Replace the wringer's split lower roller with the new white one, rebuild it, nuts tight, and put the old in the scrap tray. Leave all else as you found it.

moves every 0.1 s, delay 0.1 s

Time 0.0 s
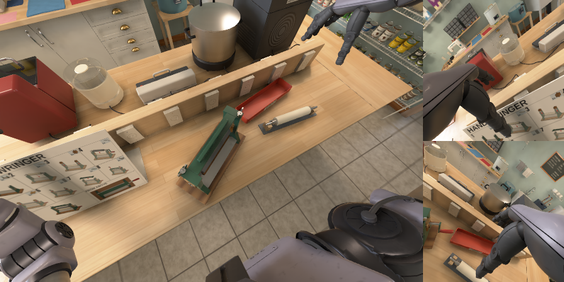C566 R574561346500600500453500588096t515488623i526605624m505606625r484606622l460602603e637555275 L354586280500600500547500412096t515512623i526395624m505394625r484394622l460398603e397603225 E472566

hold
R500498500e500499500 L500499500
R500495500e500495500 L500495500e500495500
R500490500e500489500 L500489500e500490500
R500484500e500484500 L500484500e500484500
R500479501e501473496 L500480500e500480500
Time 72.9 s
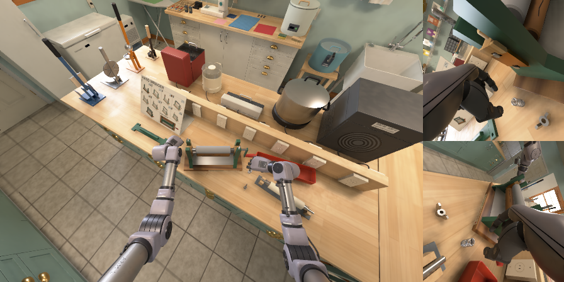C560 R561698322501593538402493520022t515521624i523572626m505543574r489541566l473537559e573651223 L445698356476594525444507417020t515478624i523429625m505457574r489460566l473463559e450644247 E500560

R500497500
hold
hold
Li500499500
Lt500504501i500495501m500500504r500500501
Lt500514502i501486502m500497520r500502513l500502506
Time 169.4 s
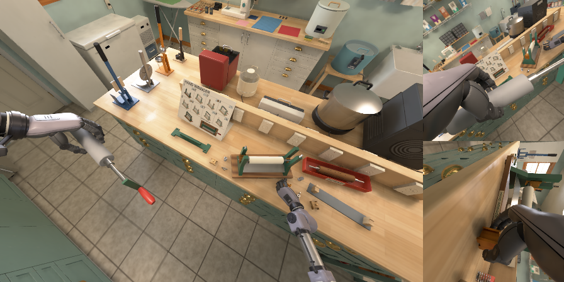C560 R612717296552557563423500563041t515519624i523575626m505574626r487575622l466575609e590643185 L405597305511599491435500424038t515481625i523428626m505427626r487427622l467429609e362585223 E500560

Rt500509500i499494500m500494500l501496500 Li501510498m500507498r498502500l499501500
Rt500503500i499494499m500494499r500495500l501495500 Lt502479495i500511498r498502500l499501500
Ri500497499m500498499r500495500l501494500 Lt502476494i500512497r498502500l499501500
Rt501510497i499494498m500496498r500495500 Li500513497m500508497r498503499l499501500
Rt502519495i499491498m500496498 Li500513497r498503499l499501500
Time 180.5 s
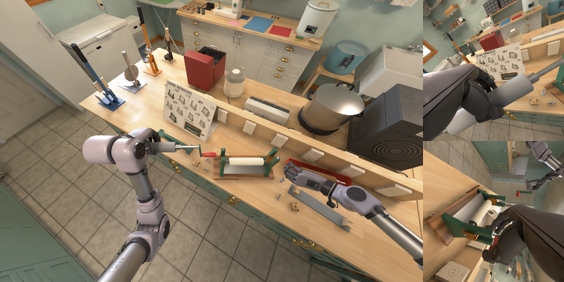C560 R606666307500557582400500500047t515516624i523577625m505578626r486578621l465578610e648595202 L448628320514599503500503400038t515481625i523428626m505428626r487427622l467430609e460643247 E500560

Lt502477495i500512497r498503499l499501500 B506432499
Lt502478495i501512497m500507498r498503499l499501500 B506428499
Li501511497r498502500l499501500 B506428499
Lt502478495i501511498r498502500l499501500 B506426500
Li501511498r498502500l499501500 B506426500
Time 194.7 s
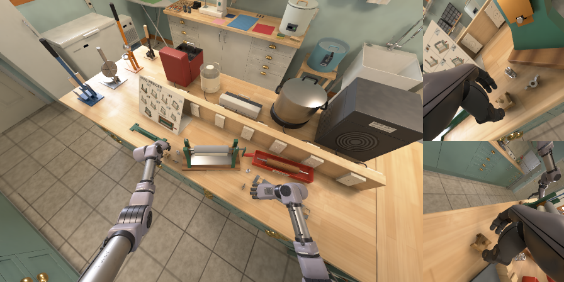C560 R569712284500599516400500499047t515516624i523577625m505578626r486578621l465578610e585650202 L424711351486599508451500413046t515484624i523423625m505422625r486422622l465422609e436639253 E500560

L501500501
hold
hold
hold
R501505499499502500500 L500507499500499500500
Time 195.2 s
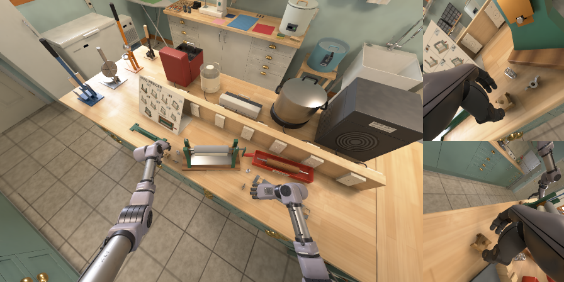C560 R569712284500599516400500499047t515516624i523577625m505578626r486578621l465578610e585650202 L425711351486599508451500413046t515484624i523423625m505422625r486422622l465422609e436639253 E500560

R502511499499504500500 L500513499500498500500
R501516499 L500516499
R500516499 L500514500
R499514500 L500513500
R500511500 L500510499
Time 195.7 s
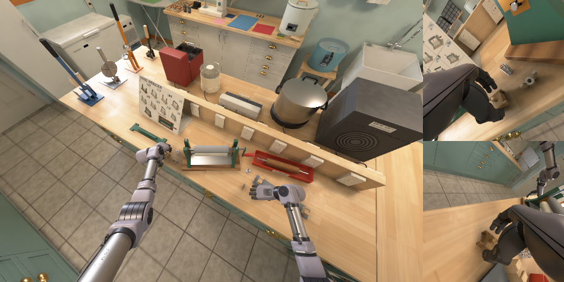C560 R569719284500599515400500503047t515516624i523577625m505578626r486578621l465578610e583651203 L424718350486599507452500412046t515484624i523423625m505422625r486422622l465422609e437637256 E500560

R500506500 L500506500
R500502500
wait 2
Rt500501500i500498500m500498500r500499500l500499500 Lt500498500i500501500m500501500r500502500l500502500
Rt500505500i500495500m500494500r500495500l501496500 Lt500495500i500505500m500505500r500505500l501505500
Rt500508500i499492500m500491500r501492500l502493500 Lt500491500i499508500m500508500r501508500l502509500
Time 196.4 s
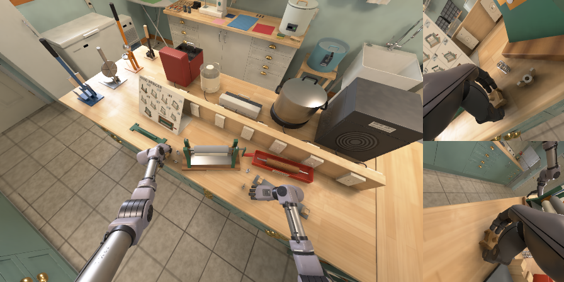C560 R569720284500599515400500503044t516517624i523576625m505576626r487577621l466577610e582651203 L424720350486599507452500412043t515482624i523424625m505424625r487424622l466424609e437636257 E500560

Rt499511500i500495500m500494500r501490500l502490500 Lt500490500i499510500m500510500r500505500l501505500
Rt499504500i500495500m500494500r500495500l501496500 Lt500496499i500501500m500501500r500505500l501504500
Rt500498500i500498500m500498500r500495500l501496500 Lt500493498i500502499m500501499r500504500l501503500
Rt501502499i500497499m500497499r500499500l501496500 Lt501491498i500503499
Rt501508498i500497499 Li500505499m500502499r500502500
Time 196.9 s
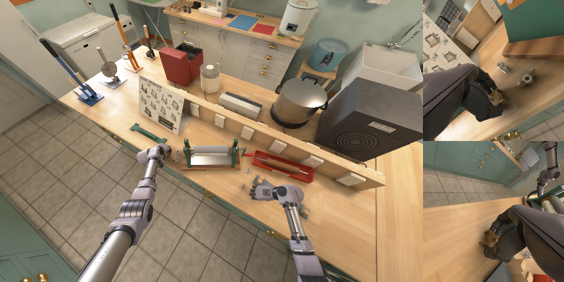C560 R569720284500599515400500503033t515521624i522569625m505569626r487567622l468568610e582651203 L424720350486599507452500412031t515475624i523429625m505429625r487431622l468432609e437636257 E500560

Rt501511498i500496499r500499500 Lt500492499r500502499l500501500
Ri500495499m500498499l500498500 Lm500502500l500501500
Rm500497499 Li500505499m500503500
Lt500492498l500501500
Lr500501500
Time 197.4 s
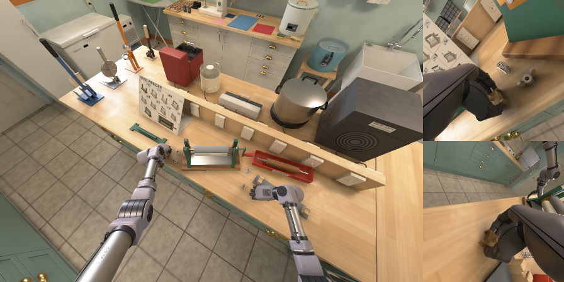C560 R569720284500599515400500503030t516524624i522569625m505569625r487567622l468564610e582651203 L424720350486599507452500412030t515475624i523430625m505430625r487431621l468433609e437636257 E500560

R500499500 L500499500
R500495500 L500496500
R500490500 L500491500
R500482500 L500486500
R500474501 L501480500
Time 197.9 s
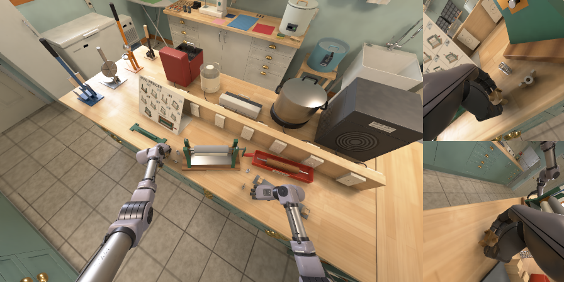C560 R569714284501599515400500503030t516524624i522569625m505569625r487567622l468564610e584651202 L425715350486599507452500412030t515475624i523430625m505430625r487431622l468434609e437638255 E500560

R498464504500500501500 L502472500500503500500
R496456508500500502500 L504465500500506500500
R494452511500500503500 L506461499500511500500
R493448513 L508458498500515500500
R492448514500500502500 L509458498500517499500
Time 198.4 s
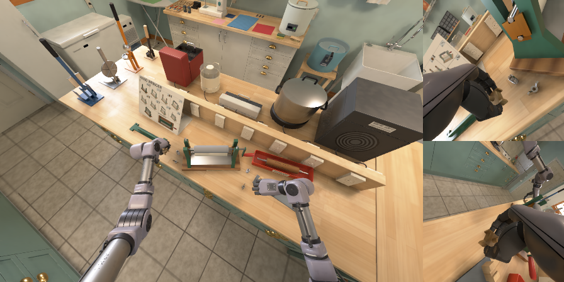C560 R567693288498599515400498503030t516524624i522569625m505569625r487567622l468564610e591648203 L427698350487599510440500420030t515475624i523430625m505430625r487431622l468434609e435641249 E500560

R492448514 L510459499500518499500
R492447515 L511458499499518499500
R491447516499499500500 L512458498499518500500
R488450521500500499500 L514460498499518500500
R486456526501502499500 L517464497500517499500
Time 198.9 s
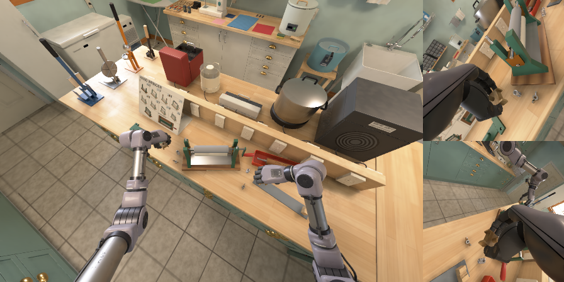C560 R562665297498599516400497502030t516524624i522569625m505569625r487567622l468564610e593646217 L433676349490599513418500443030t515475624i523430625m505430625r487431622l468434609e432638253 E500560

R480465533501504500500 L520468497500517499500
R477473540501504500500 L525470496499518499500
R474484545501504500500 L529473496499517500500
R473492547501503500500 L532475495499517500500
R473498547500501500500 L535480493499518499500
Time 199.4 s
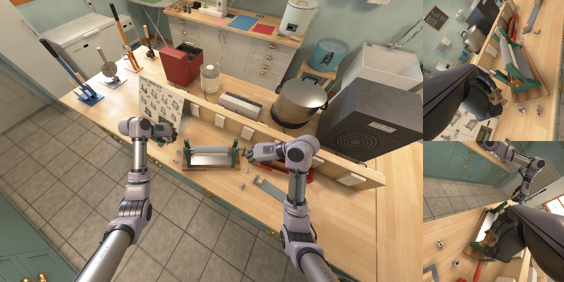C560 R550653318498599517400497509030t516524624i522569625m505569625r487567622l468564610e569645242 L447661346495599515404499471030t515475624i523430625m505430625r487431622l468434609e438635259 E500560

R473500547499498500500 L537481493500518499500
R473500547499496499500 L538483494500517499500
R474502545499494497500 L535487494499515500500
R481511534500495497500 L523502496499510500500
R489521520500497498500 L512516498499505500500
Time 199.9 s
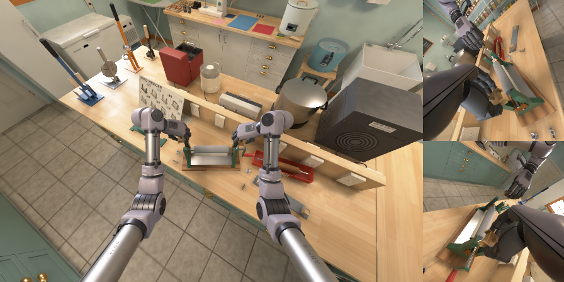C560 R537654341499599514400499502030t516524624i522569625m505569625r487567622l468564610e552632262 L464655343499599516400500498030t515475624i523430625m505430625r487431622l468434609e450632263 E500560

R495526508501498499500 L505523498
R499522502t499509498r500498499 L502518500500501499500
R501514499 L500510500
hold
hold
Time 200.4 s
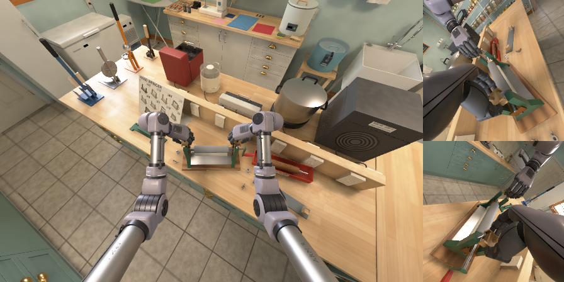C560 R535663343500599515400500500030t514524624i522569625m505569625r487566621l468564610e551632262 L465663343500599515400500500030t515475624i523430625m505430625r487431622l468434609e450633262 E500560

hold
R500501500500500501500 L500501499502500501500
R500502500499499502500t502508499r500500501 L500501499504500501500
R500502500499499503500 L501501498505500500500
R500502501500499502500 L500501498504500500500
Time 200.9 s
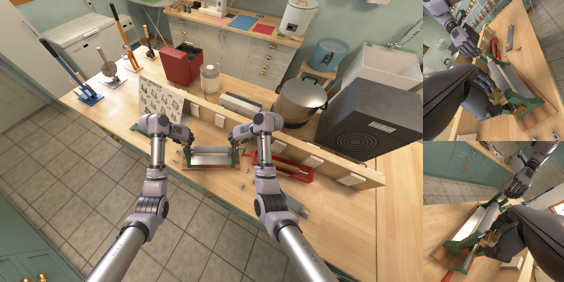C560 R535663343497599514400497499030t515524624i522569625m505569625r487567622l468564610e552632262 L465663342500598521400500500030t515475624i523430625m505430625r487431622l468434609e451634260 E500560

R500503500t501509498r500498499 L500502499503500501500
R500504500 L500504499502500501500
R500505500 L500505500
R500505500 L500506500
R500505500r500501500 L500505500
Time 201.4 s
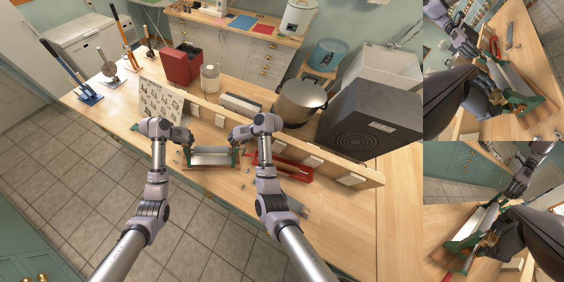C560 R535666343497599514400497499030t515524624i522569625m505569625r488565621l468564610e553633262 L465665342499597523400499500030t515475624i523430625m505430625r487431622l468434609e451636258 E500560

R500505500 L500505500
L500504500
hold
R500500500 Lt502492498m500504498
hold
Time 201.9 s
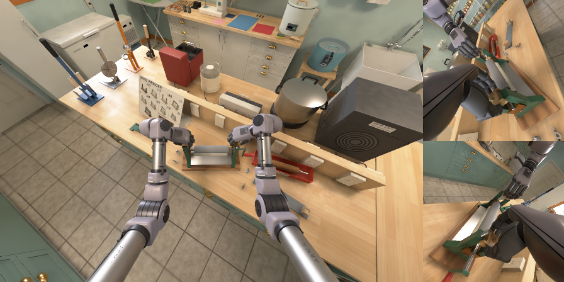C560 R535667343497599514400497499030t515524624i522569625m505569625r488566621l468564610e553633262 L465666342499597523400499500030t515475624i523430625m505430625r487431622l468434609e451636258 E500560

R500502500 L500502500
R500510500 L500510500500500499500
R501518500500500501500 L499519500
R501523499 L499523500500500499500
R501521500500500501500 L500521500500501499500
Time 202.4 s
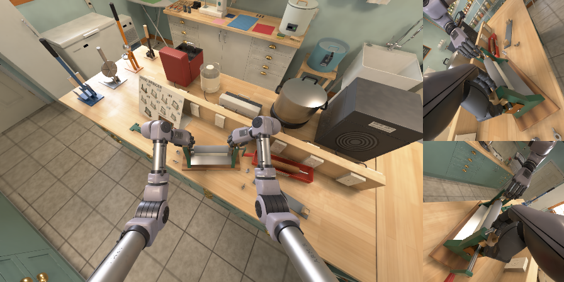C560 R535674343496599514400496499030t515524624i522569625m505569625r487566621l468564610e553634261 L465674342500597523400500501030t516475624i523430625m505430625r487431622l468434609e451637257 E500560

R500516500 L500516500
R500510500 L500511500500500499500
R500508500 L500508500
R500507500 L499507500t500492499m500503499r500501500
hold
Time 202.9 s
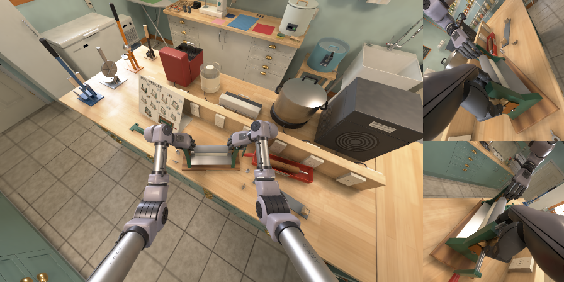C560 R535680343495599514400495499030t515524624i522569625m505569625r487566621l468564610e554634261 L465679342501597523400501501030t516475624i523430625m505430625r487432622l468434609e450637256 E500560

R500502500
L500500500
hold
Rt501506499i500496499r500501500 Lt500494499i500504500m500502500
Rt500502500i500499500m500499500r500501500 Lt500498500i500501500m500501500
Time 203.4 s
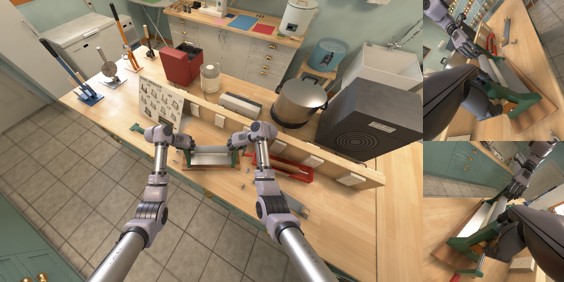C560 R535680343495599514400496499030t515524624i522569625m505569625r487567621l468564610e554634261 L465679342501597523400501501030t515475624i523430625m505430625r487432622l468434609e450637256 E500560

Rt500499500i500501500m500501500 Lt500501500i500499500m500499500r500499500
Rl500501500 Ll500499500
Rt500499500i500501500m500501500r500501500l500502500 Lt500501500i500499500m500499500r500498500l500498500
Rt500499500i500501500m500501500 Li500498500m500499500r500498500
Rt500497500i500503500m500504500r500503500l499504500 Lt500503500i500496500m500497500r500496500l499496500
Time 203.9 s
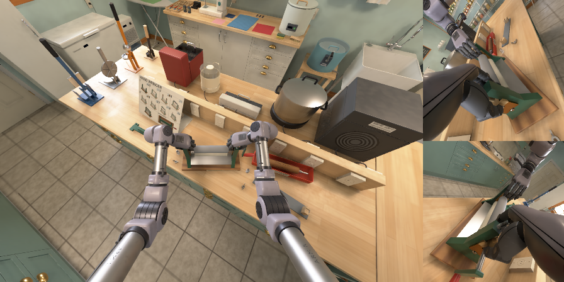C560 R535680343495599514400495499034t515522624i523571625m505571626r487568621l468566610e554634261 L465679342501597523400501501034t515477625i523428625m505428625r487430622l468432609e450638256 E500560

Rt500494500i501506500m500509500r499509500l498507500 Lt500507500i501492500m500494500r499492500l498492500
Rt500495500m500507500r499509501l498509500 Lt500506500m500495500l498491500
Ri500504500m500504500l498509500 Li500497500
Rm500502500 Lr500499500
Rm500502500
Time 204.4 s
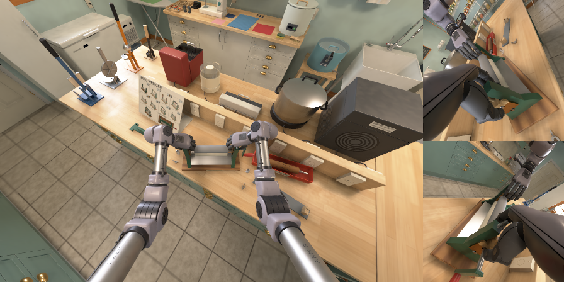C560 R536680343495599514400495499045t515517624i523577625m505576625r487577622l466577610e554634261 L465679342501597523400501501046t515483625i523422625m505423625r486422622l466423609e450637256 E500560

R500499500 L500499500l500499500
R500493500 L500493500
R500486500m500502500 L500486500
R500480500m500501500 L500480500
R500476500m500499500 L500476500
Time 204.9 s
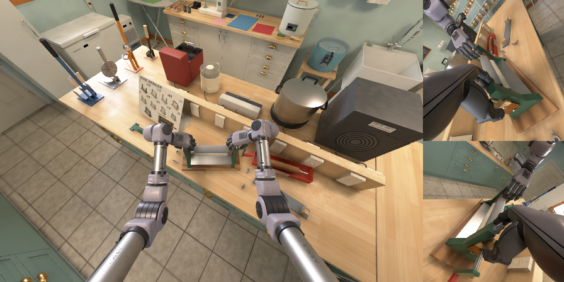C560 R536673343495599514400496499046t515516624i523577625m505579625r487577622l466578610e554634261 L465673342501597523400501501046t515484625i523422625m505423625r486422622l465422609e450637256 E500560

R500473500 L500473500
R500472500 L500472500
R499475500 L500476500
R500483500 L500483500
R500491500 L500490500
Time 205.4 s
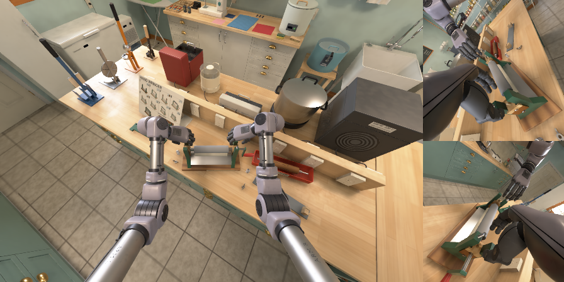C560 R535662343495599514400495499046t515516624i523577625m505577625r487577622l466578610e553632262 L465662342501597523400501501046t515484625i523422625m505423625r486422622l465422609e450635259 E500560

hold
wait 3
Lt500501500i500499501
Lt500507501i501492502m500509497r500506498l500501500
Lt500517501i502485502m500525480r502523487l503516497
Lt500523499i502477499m500532460r502534468l507536482
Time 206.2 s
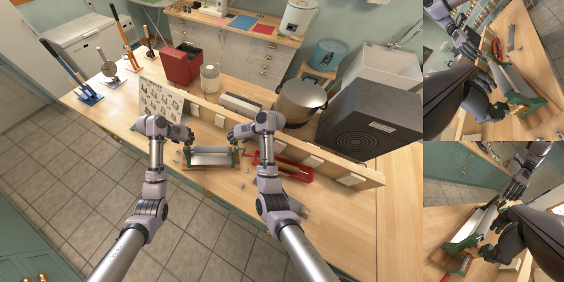C560 R535661343495599514400495499046t515516624i523577625m505577625r487577622l466578610e553632263 L465661342501597523400501501051t515490626i524414627m505434620r487431619l466425609e450635259 E500560

Lt500522498m500522460r502530452l507539460
Li501488497m500510473r501516462l504523458
Lm500502486l501507471
Lm500501493r500501493l499499488
Li500499500r500499495l500500494
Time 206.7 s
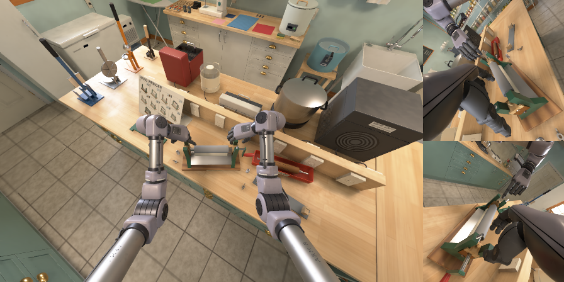C560 R535661343495599514400495499046t515516624i523577625m505577625r487577622l466578610e553632263 L465661342501597523400501501071t515512623i526395624m505457576r489461570l473463563e450635259 E500560

hold
Ll500500498
Rt500497501i500504501m500497499 Lr500500499
Rt500489502i501513502m500483489r501489496l501496500
Rt500480501i502521501m500469470r502472480l505475492
Rt500477499i502521499m500471460r502463456l508462474
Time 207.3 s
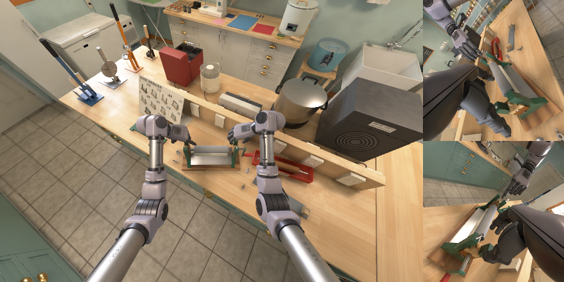C560 R535661343495599514400495499051t515510626i524585627m505567619r487571620l466575610e553632263 L465661342501597523400501501071t515512623i526395625m505457575r489460566l473463560e450635259 E500560

Rt501482497i502515497m500485465r501475452l506467457
Rm500495478r500491465l503484459
Rt500495499m500499490r500500486
Rm500499495r500500495l500499493
Rl500500497
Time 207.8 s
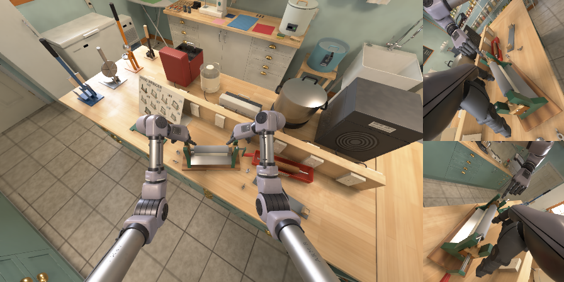C560 R535661343495599514400495499069t515488623i525600626m505543576r489540568l473537562e553632263 L465661342501597523400501501071t515512623i526395625m505457575r489460566l473463560e450635259 E500560

R500499500t500501501i500502500 L500499500t500494501i500502500
R503492498t500504501i500498499 L498493502500497500500t500491501i499505501
R507484494501501500500t500508502i499494500 L495485504501493500500t500488501i499508501
R517482486503503500500t500511501i499491500 L486483509502489500500t500489501i499509501
R527486477503504500500t500512501i499490500 L476486513502485500500t500489500i499510500
